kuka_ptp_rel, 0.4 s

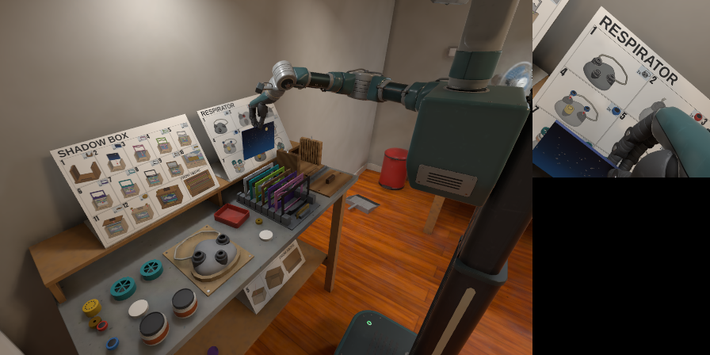R joints 90 25 -79 87 -126 82 -118, 665 -16 1131, 6 0 -100, 100 -4 6, 0, tips 15 41 124, 23 55 125, 6 54 125, -10 41 58, -21 40 53. Torso joints 754. Base. Camera 24 702 1447, 56 -66 -50, -77 -63 -4

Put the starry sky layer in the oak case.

PTP_REL {A1 -0.82, A2 11.62, A3 1.03, A4 4.63, A5 2.45, A6 -3.36, A7 -6.22}
SET_thumb({thumb_x -1.0, thumb_y -1.5, thumb_z 1.3})
SET_ring({ring_x -0.9, ring_y 0.6, ring_z -1.3})
SET_little({little_x -0.4, little_y 1.1, little_z -0.7})
